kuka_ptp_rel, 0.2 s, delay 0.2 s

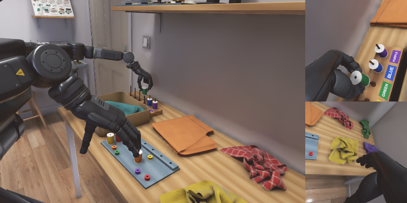R joints 119 80 -101 126 75 -73 48, 421 -326 271, 0 0 -100, 100 0 0, 96, tips 15 -12 123, 21 106 124, 4 106 125, -13 107 122, -28 104 102. L joints 84 64 -88 62 99 -46 -16, 591 503 127, 1 1 -100, -98 18 -1, 24, tips 15 -25 125, 24 -64 126, 6 -64 126, -10 -41 59, -22 -41 53. Torso joints 269. Base. Camera 456 -741 559, 14 91 -38, 99 -14 3

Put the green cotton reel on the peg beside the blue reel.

L: PTP_REL {A1 -2.64, A2 -0.92, A3 0.42, A4 -1.49, A5 1.06, A6 2.11, A7 -1.54}
L: GRIP(9.5)
